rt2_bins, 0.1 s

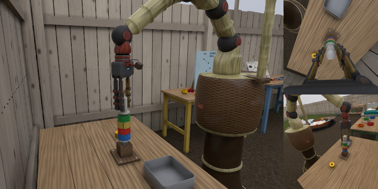R 728 181 243, 0 0 -100, 78 62 0, 43. Camera 937 979 474, -33 -92 -22, -94 34 0

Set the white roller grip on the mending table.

0 128 128 128 128 128 87 173
